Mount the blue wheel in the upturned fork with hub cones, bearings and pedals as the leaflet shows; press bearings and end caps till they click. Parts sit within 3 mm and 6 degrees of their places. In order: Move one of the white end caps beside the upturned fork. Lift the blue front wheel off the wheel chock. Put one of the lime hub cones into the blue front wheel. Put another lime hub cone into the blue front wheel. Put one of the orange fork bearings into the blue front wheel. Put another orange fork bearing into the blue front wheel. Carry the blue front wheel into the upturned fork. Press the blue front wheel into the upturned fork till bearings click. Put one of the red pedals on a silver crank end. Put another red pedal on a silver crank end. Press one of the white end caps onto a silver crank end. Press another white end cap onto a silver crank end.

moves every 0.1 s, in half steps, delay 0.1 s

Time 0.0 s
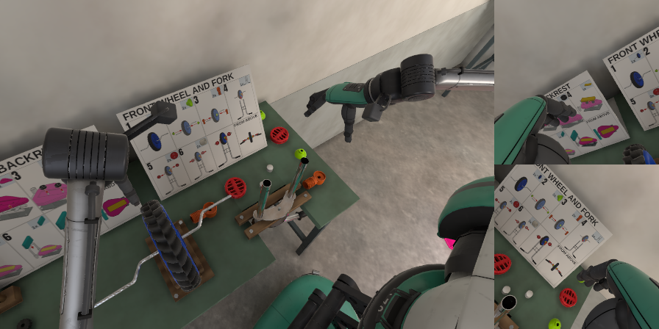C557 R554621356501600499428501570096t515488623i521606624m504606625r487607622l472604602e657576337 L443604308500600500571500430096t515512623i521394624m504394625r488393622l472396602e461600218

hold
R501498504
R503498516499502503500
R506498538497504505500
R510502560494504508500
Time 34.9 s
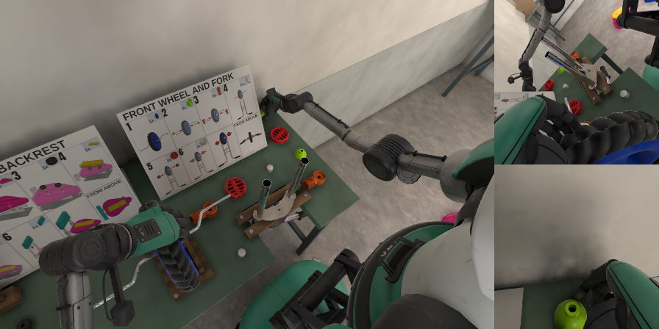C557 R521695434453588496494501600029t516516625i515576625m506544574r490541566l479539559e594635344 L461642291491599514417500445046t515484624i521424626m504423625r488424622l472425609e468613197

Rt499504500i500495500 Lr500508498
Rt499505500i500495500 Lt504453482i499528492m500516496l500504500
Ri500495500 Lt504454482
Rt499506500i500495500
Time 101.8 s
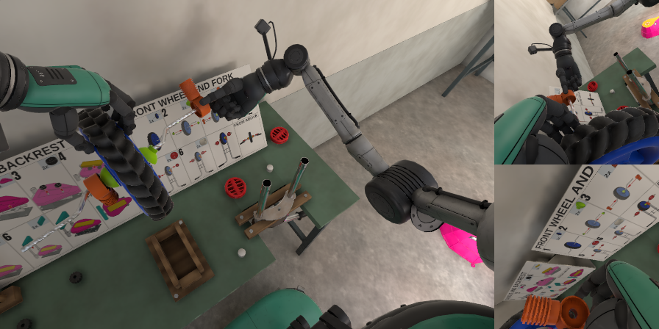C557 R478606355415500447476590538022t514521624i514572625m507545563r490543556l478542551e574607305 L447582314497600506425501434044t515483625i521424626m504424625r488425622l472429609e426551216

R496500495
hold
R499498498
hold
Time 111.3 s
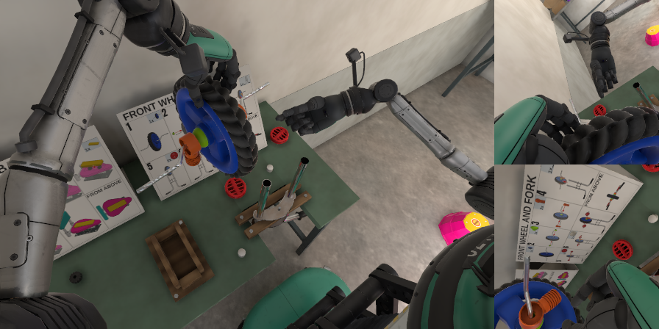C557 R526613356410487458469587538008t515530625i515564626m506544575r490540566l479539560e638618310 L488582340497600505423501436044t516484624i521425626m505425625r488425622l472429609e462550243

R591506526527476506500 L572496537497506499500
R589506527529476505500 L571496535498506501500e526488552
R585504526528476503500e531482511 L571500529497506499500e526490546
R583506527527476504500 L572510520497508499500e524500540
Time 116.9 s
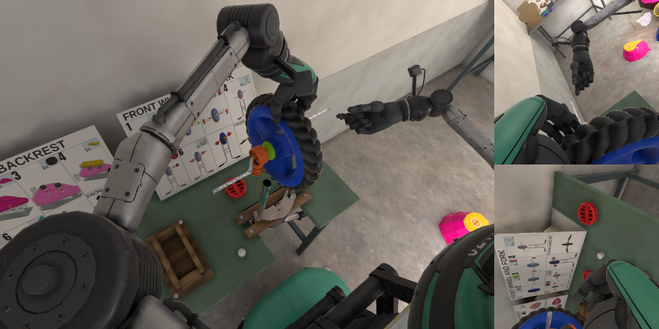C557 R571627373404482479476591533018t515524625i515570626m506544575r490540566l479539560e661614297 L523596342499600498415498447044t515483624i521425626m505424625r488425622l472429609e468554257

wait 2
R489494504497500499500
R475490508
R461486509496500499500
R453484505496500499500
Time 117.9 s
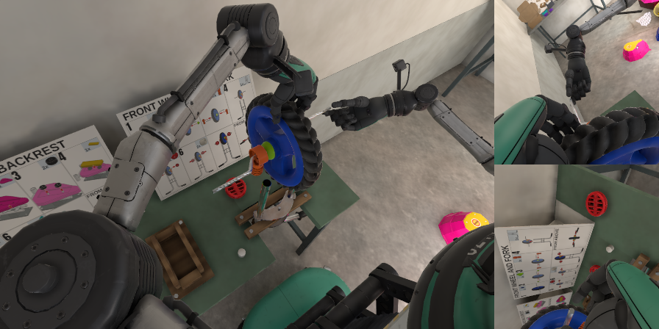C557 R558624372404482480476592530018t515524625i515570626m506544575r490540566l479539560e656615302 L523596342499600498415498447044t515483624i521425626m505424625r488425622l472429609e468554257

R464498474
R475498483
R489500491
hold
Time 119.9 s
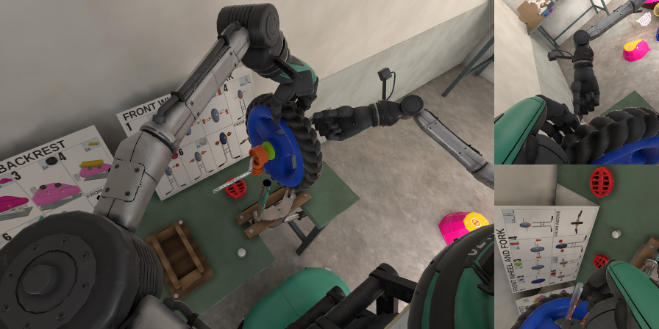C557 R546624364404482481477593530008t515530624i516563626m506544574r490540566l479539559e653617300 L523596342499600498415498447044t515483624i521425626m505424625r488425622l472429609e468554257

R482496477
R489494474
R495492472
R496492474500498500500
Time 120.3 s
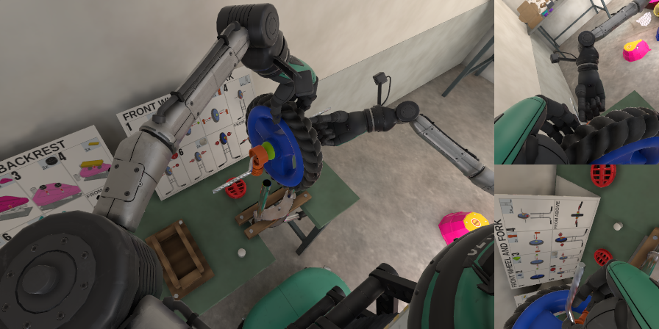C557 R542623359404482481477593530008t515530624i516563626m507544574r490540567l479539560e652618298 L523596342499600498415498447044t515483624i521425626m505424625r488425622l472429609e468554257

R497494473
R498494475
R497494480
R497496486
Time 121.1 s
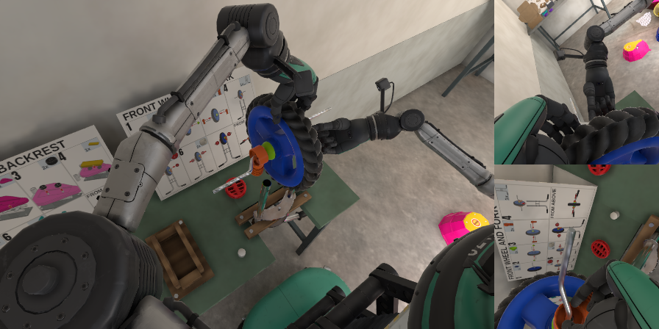C557 R541622352404482480477593529009t515530624i516564626m507544574r490540567l479539560e654618295 L523596342499600498415498447044t515483624i521425626m505424625r488425622l472429609e468554257

R507500502
R520502502
R536510494
R549516483
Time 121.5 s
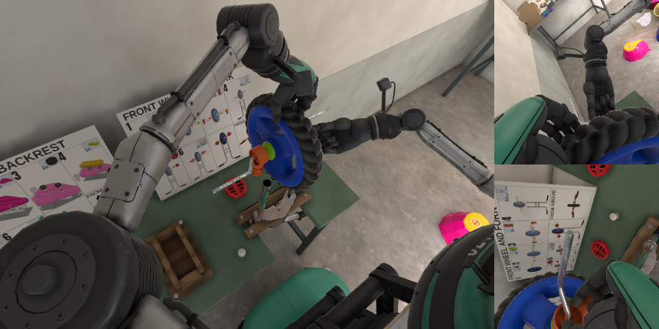C557 R544622352404482480477593529009t515530624i516564626m507544574r490540567l479539560e657617293 L523596342499600498415498447044t515483624i521425626m505424625r488425622l472429609e468554257

R564518483
R573518490
R571516499504496501500
R562512509511492501500
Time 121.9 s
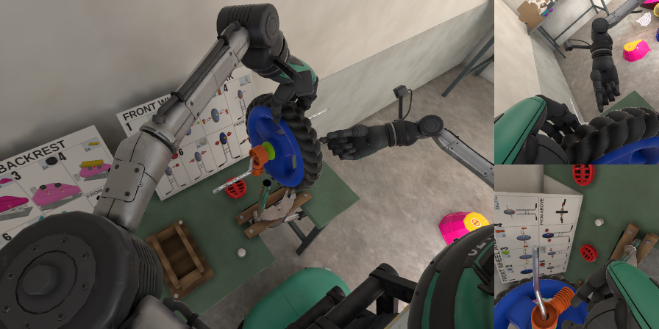C557 R557626350404482480477593530009t515530624i516564626m507544574r490540567l479539560e665613286 L523596342499600498415498447044t515483624i521425626m505424625r488425622l472429609e468554257

R544504519519484500500
R527498525524478502500
R518492528528474503500
R516492528528474503500
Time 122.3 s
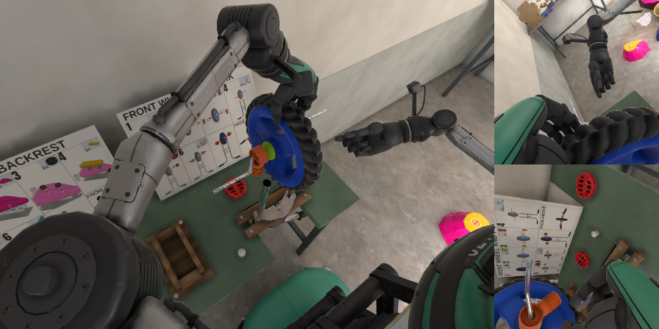C557 R565627353407484468472588538009t515530624i516564626m507544574r490540567l479539560e666612288 L523596342499600498415498447044t515483624i521425626m505424625r488425622l472429609e468554257

R518492528528476501500
R518492528528476501500
R517490526528476503500
R517490526528476503500
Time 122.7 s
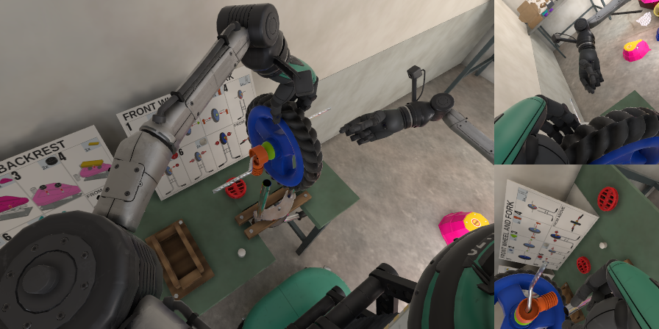C557 R569626358415491449462579549009t515530624i516564626m507544574r490540567l479539560e664612297 L523596342499600498415498447044t515483624i521425626m505424625r488425622l472429609e468554257

R517492526530476501500
R517492526530474501500
R516492524528474501500
R516490524528476501500
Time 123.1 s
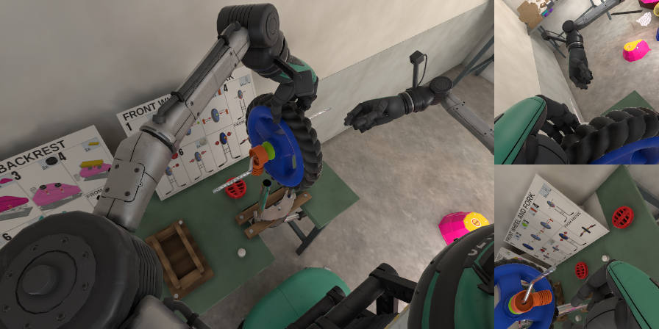C557 R573625363426502433450566556009t515530624i516564626m507544574r490540567l479539560e661610306 L523596342499600498415498447044t515483624i521425626m505424625r488425622l472429609e468554257

R516490524528476503500
R516490524528476503500
R516490524528476501500
R516490524530476501500
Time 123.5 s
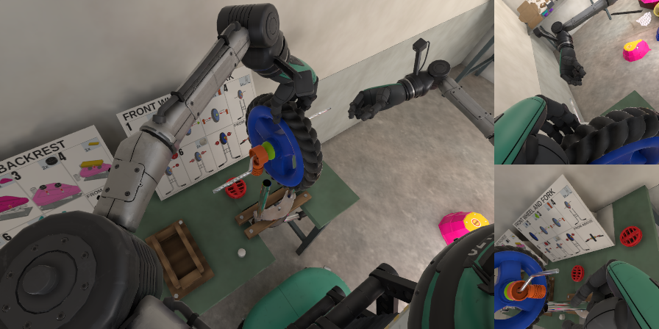C557 R577624368439515422438553558009t515530624i516564626m507544574r490540567l479539560e658607315 L523596342499600498415498447044t515483624i521425626m505424625r488425622l472429609e468554257

R516490524530476501500
R516492522528474501500
R516490522528474503500
R516490522528476503500
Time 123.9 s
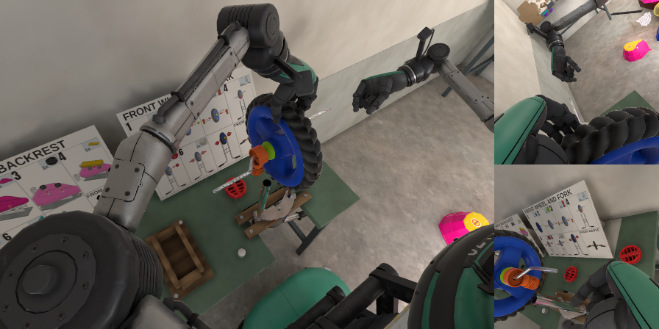C557 R581623373454531417427540555009t515530624i516564626m507544574r490540567l479539560e654604323 L523596342499600498415498447044t515483624i521425626m505424625r488425622l472429609e468554257

R512492517522482501500
R508494512515488501500
R506496504508494499500
hold
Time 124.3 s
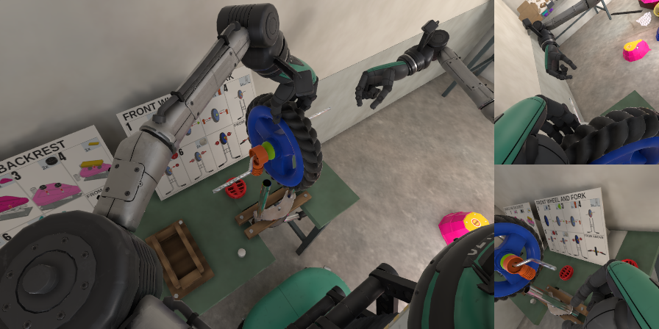C557 R584622377464543417419529550009t515530624i516564626m507544574r490540567l479539560e652600328 L523596342499600498415498447044t515483624i521425626m505424625r488425622l472429609e468554257

hold
hold
L506496492
L511496484
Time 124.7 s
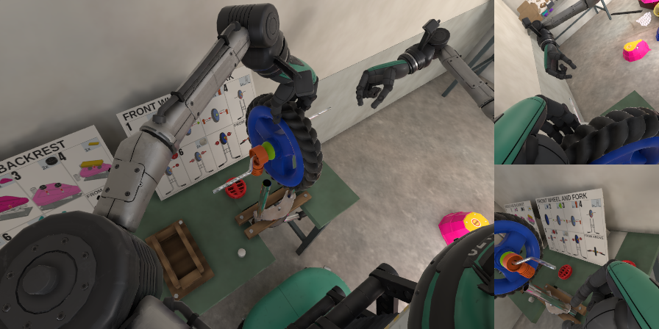C557 R584622377465544417418529550009t515530624i516564626m507544574r490540567l479539560e652600328 L523596342499600498415498447044t515483624i521425626m505424625r488425622l472429609e468554257

L518496477501500497500
L520496472
L522498471501498497500
L519500475
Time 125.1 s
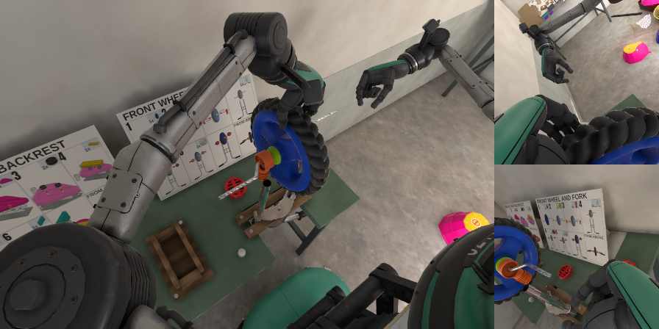C557 R584622378465544417418529550009t515530624i516564626m507544574r490540567l479539560e652600328 L527596338500600499415500447044t515483624i521425626m505424625r488425622l472429609e467554254

L512502485
L504504494
R500500500
hold
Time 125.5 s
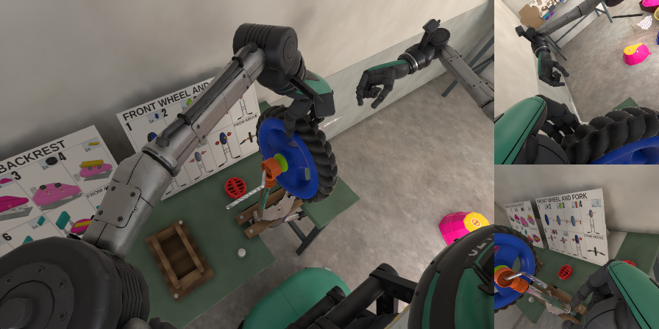C557 R584622377465544417418529550009t515530624i516564626m507544574r490540567l479539560e652600328 L530597335501600499416500446044t515483624i521425626m505424625r488425622l472429609e466555252

L499496498
hold
hold
hold
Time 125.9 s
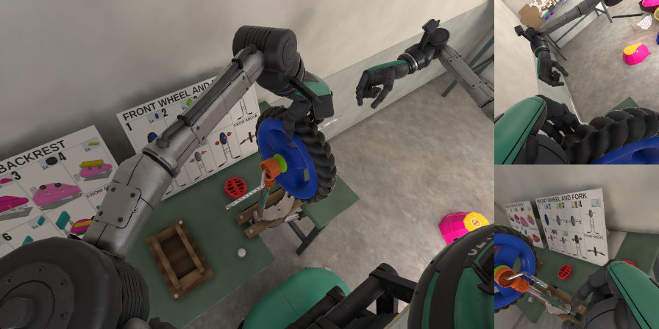C557 R584622378465544417418529550009t515530624i516564626m507544574r490540567l479539560e652600328 L529597335501600499416500446044t515483624i521425626m505424625r488425622l472429609e466555252

L500496500
L500500500
L502502499
L502506499
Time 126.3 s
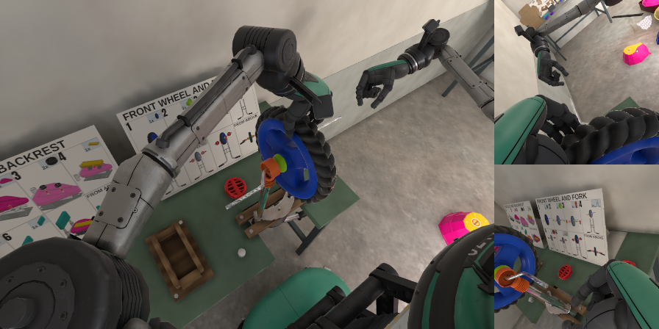C557 R584622378465544417418529550009t515530624i516564626m507544574r490540567l479539560e652600328 L529598335501600499416500446044t515483624i521425626m505424625r488425622l472429609e466556252

L500506500
L499508498
L499506498
L501508497
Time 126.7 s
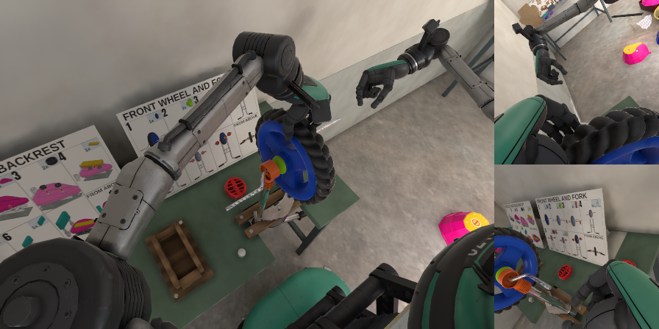C557 R584622378465544417418529550009t515530624i516564626m507544574r490540567l479539560e652600328 L529600335501600499416500446044t515483624i521425626m505424625r488425622l472429609e466557252

L502508499
L502508499
L500506500
L499506498
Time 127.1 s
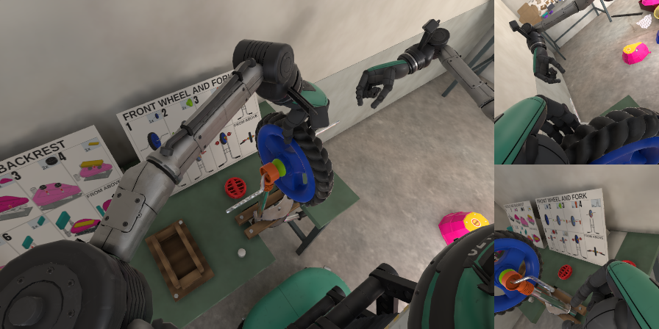C557 R584622378465544417418529550009t515530624i516564626m507544574r490540567l479539560e652600328 L530603335501600499416500446044t515483624i521425626m505424625r488425622l472429609e466558252

L499506498
L499508498
L502508499
L502508499
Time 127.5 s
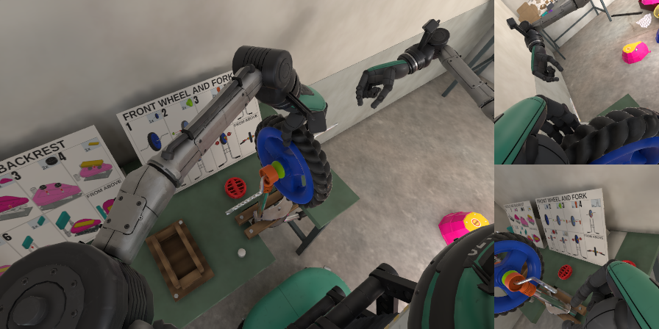C557 R584622378465544417418529550009t515530624i516564626m507544574r490540567l479539560e652600328 L529605335501600499416500446044t515483624i521425626m505424625r488425622l472429609e466559252

L502506499
L499506498e499498498
L499506498e499498498
L500506500e499500498
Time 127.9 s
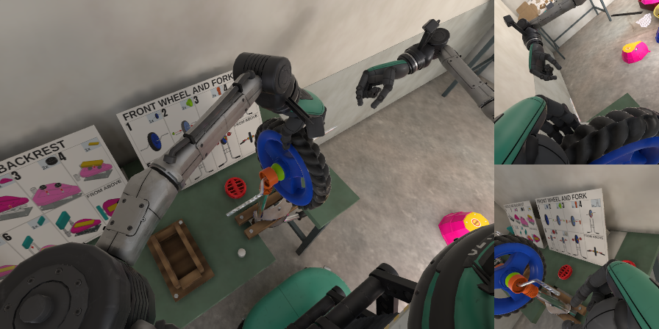C557 R584622378465544417418529550009t515530624i516564626m507544574r490540567l479539560e652600328 L529607335501600499416500446044t515483624i521425626m505424625r488425622l472429609e466559252

L500508500e500504500
L500506500e500504500
L499508498e499504498
L499512498t504453481r500506499e499504498
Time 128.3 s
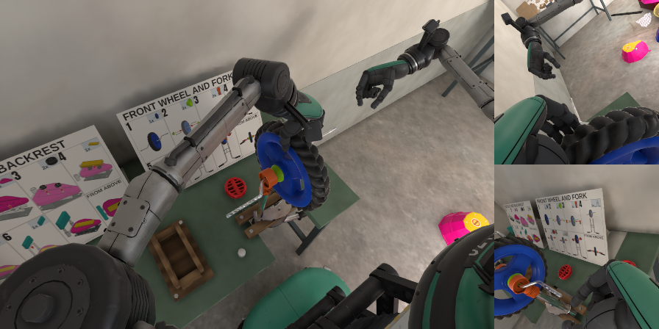C557 R584622377465544417418529550009t515530624i516564626m507544574r490540567l479539560e652600328 L529609335501600499416500446044t515484624i521425626m505424625r488425622l472429609e466560252

R500500500 L500496500
hold
hold
hold
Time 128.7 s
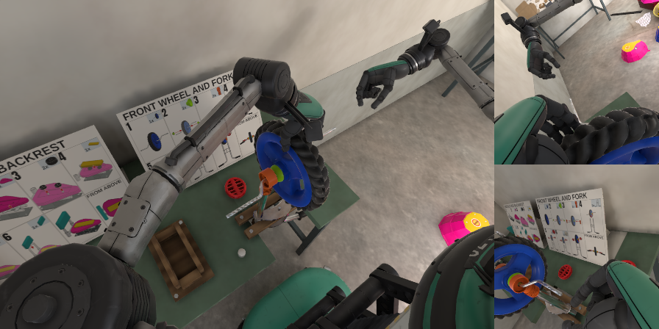C557 R584622377465544417418529550009t515530624i516564626m507544574r490540567l479539560e652600328 L529609335501600499416500446044t516484624i521425626m505425625r488425622l472429609e466560252

L501496497
hold
L501498497
L500500500
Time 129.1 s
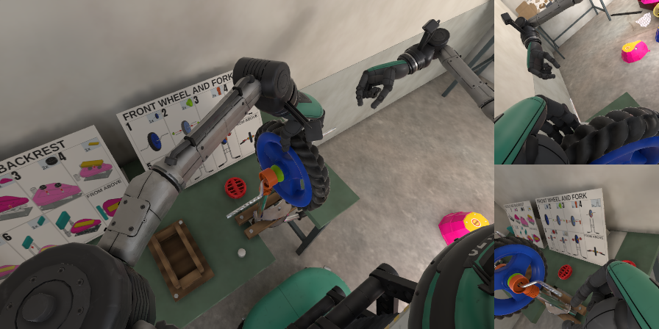C557 R584622377465544417418529550009t515530624i516564626m507544574r490540567l479539560e652600328 L530609335501600499416500446044t516484624i521425626m505425625r488425622l472429609e466560252

L500504500
L500508500
L499514498
L500518500500500500500
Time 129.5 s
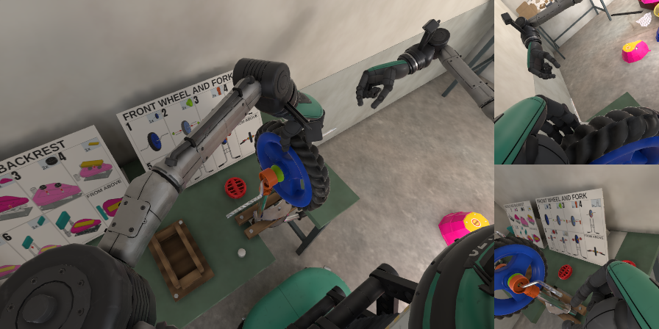C557 R584622377465544417418529550009t515530624i516564626m507544574r490540567l479539560e652600328 L530609335501600500416501446044t516484624i521425626m505425625r488425622l472429609e466560252

L500522500
L499528498
L499532498t504452481m500514496r500507499
L499536498
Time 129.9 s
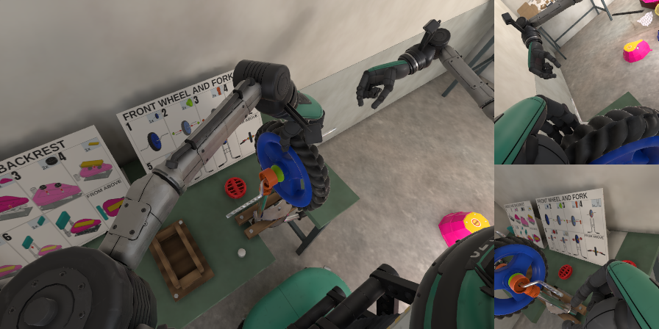C557 R584622377465545417418529550009t515530624i516564626m507544574r490540567l479539560e652600328 L530609335501600501416501446044t516484624i521425625m505425625r488425622l472429609e466561252

L499540498
L499542498
L499542496
hold
hold
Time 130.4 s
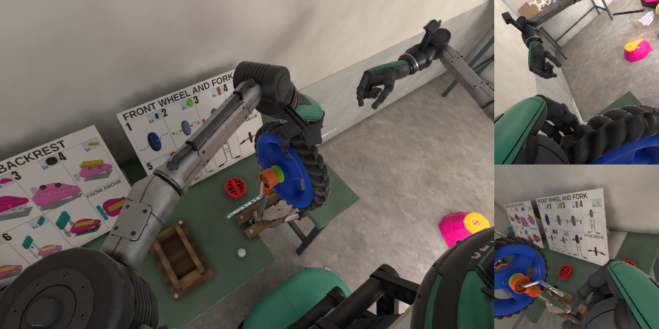C557 R584622377465545417418529550009t515530624i516564626m507544574r490540567l479539560e652600328 L530610336501600501416502446044t515485624i521426625m504425624r488426622l472429609e466561252

hold
L498542494
L496542495
L496542495
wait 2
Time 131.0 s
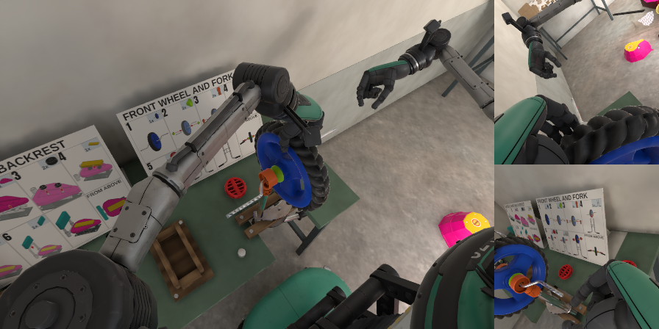C557 R584622377465545417418529550009t515530624i516564626m507544574r490540567l479539560e652600328 L530610335501600502416502446044t515485624i521426625m504425624r488426622l472429609e466561252

L498536494
L499528496
L497520497
L497508497
L499498498
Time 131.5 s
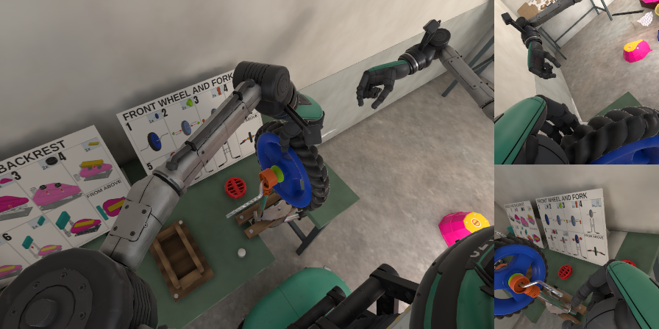C557 R584622377465544417418529550009t515530624i516564626m507544574r490540567l479539560e652600328 L530610335501600501416501446044t515485624i521426625m504425624r488426622l472429609e466561252

L499490498
L499484498
L502482499
L502486499
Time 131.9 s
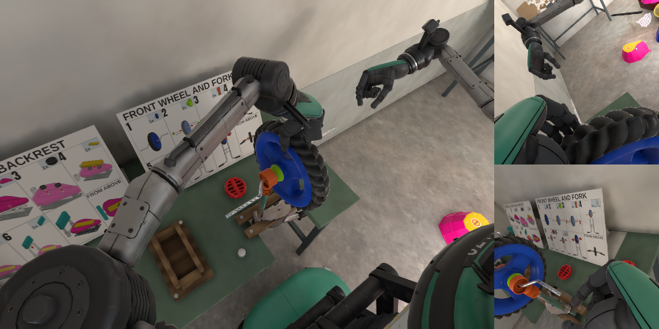C557 R584622378465544417418529550009t515530624i516564626m507544574r490540567l479539560e652600328 L529608335501600499416500446044t516484624i521425625m504425625r488426622l472429609e466561252

hold
hold
hold
L504496501t501474494i500514497m500507498r500504499
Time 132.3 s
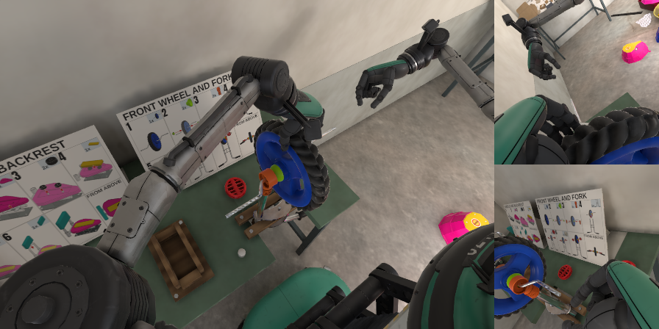C557 R584622378465544417418529550009t515530624i516564626m507544574r490540567l479539560e652600328 L529608335501600499416501446044t516485624i521425625m504425625r488426622l472429609e466561252

L506500500t500499500i500500501m500501500r500500501
L504502501501500502500t500501500i500499500m500499500r500499500l500499500
L502504499t500501500i500498500m500498500r500498500l500498500
L499504498t500501500m500497500r500497499l500497500
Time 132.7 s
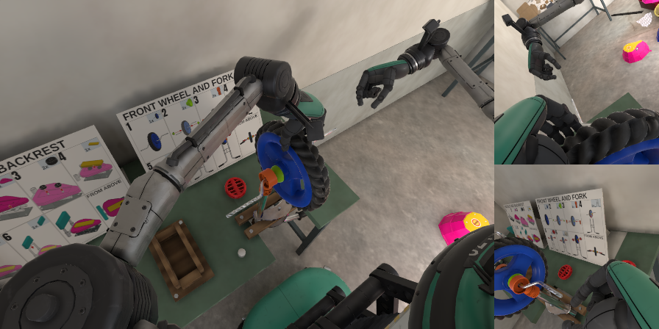C557 R584622377465544417418529550009t515530624i516564626m507544574r490540567l479539560e652600328 L530608336501600500416501446048t516487624i521424626m504424625r488425622l472429609e466561252

L499500498t500501500i500497500m500497500r500496500l500496500
L499486498t500507499i500492500m500492500r500492500l500487500
L500466500t500509499i500487499m500487500r500488500l500483499e498480501
L499448498t500512500i500484500m500483500r500484500l500482498e498472501
L499440498l500489497e498470501
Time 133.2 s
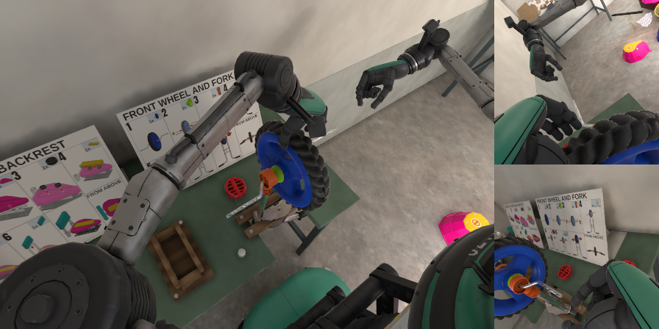C557 R584622377465544417418529550009t515530624i516564626m507544574r490540567l479539560e652600328 L530605335501600500416501446062t516493624i521416626m504416625r488417622l472416610e466559252

L501448497i500495500m500495500
L500464500
L500480500l501501500
L500494500t499500500l501501501
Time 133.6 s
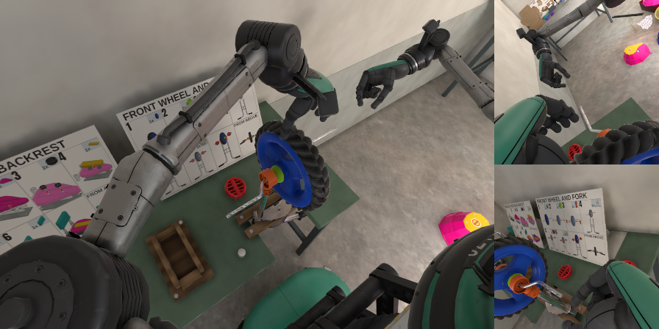C557 R584622377465544417418529550009t515530624i516564626m507544574r490540567l479539560e652600328 L530595335501600500416500446081t516501624i521406625m504405625r488405622l472405607e466554252

hold
hold
Ll500499499
hold
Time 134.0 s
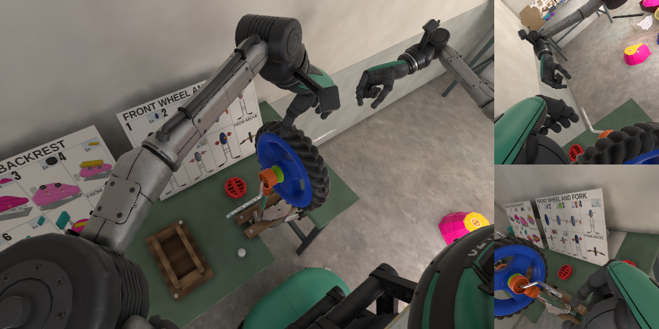C557 R584622377465544417418529550009t515530624i516564626m507544574r490540567l479539560e652600328 L530594335501600500416500446081t515501624i521406625m504405625r488405622l473406607e466554253

L498500501
hold
hold
L499500498
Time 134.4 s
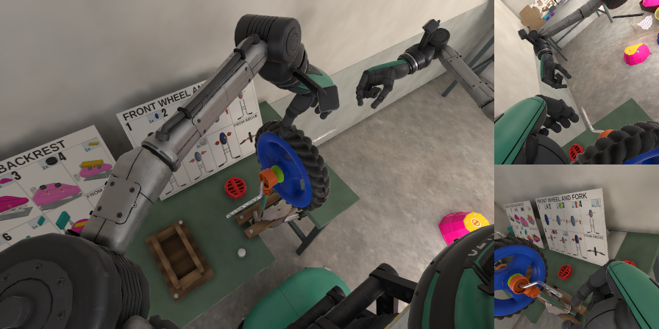C557 R584622377465544417418529550009t515530624i516564626m507544574r490540567l479539560e652600328 L530594335501600500416500446081t515501624i521406625m504405625r488405622l473408608e466554253

hold
L496500499
R494502500508498497500 L477498506499502498500
R487506498515496495500 L451496512499506498500
R482508498521494495500 L425500517501510497500
R478512499527494493500 L409508518501514497500
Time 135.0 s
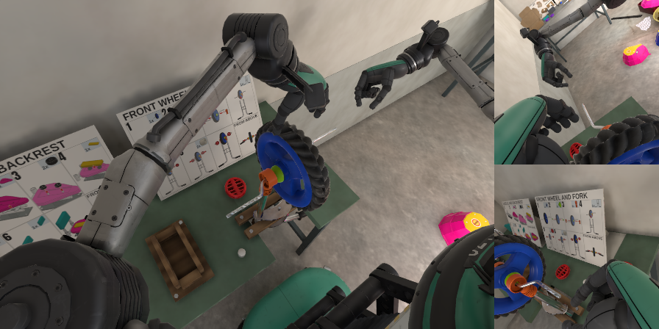C557 R583623377467549419418528550009t515530624i516564626m507544574r490540567l479539560e652600328 L525594336501600499415501448081t515501624i521406625m504405625r488405622l473408608e465555252

R476512498529492492500 L403518518499514498500
R477512495529492492500 L405524517500514500500
R478514497529494492500 L408534516501514502500e505508509
R478514497529494492500 L413544512501512502500
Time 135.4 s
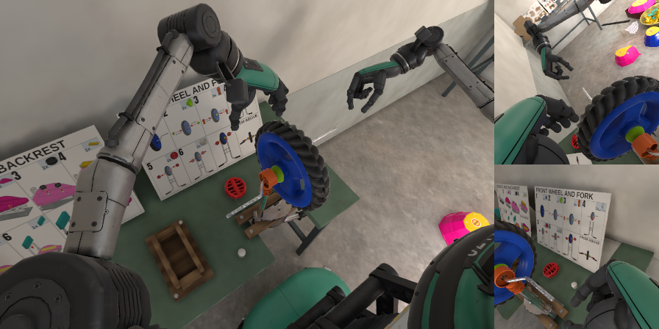C557 R578626377474566430416521551009t515530624i516564626m507544574r490540567l479539560e652601328 L505597340503600500410503456081t515501624i521406625m504405625r488405622l473408608e465559251

R478512497529492492500 L421554503499510504500
R477512495527492491500 L430564494499510504500
R482510496521494493500 L450558489
R489508497516496497500 L469542489501504502500
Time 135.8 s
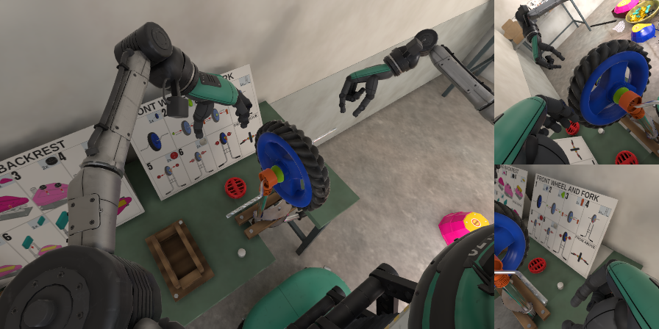C557 R574629377482581444415515550009t515530624i516564626m507544574r490540567l479539560e653601327 L488608340501600500407501464081t515501624i521406625m504405625r488405622l473408608e466562252

R496502499510498499500 L487520492
L497506497
hold
hold
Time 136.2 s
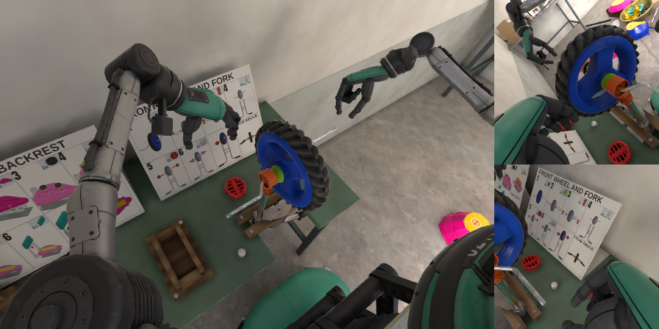C557 R572631377484585450414513549009t515530624i516564626m507544574r490540567l479539560e653601326 L484614339501600500406501466081t515501624i521406625m504405625r488405622l473408608e466565251

hold
R499500498
R499504498 L500502500
R500512500e500510500 L502512499e502528499
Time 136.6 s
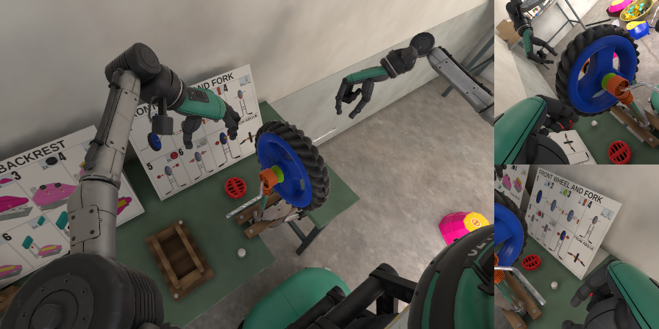C557 R572631377484585450414513549009t515530624i516564626m507544574r490540567l479539560e653601326 L484614339501600500406500466081t515501624i521406625m504405625r488405622l473408608e466564252

R500526500e501524502 L502526499e504558501
R500540500e501540502 L499542498e504576501
R500548500e501546502 L498548501e505580503
R500552500e500548500 L500554500e506578504
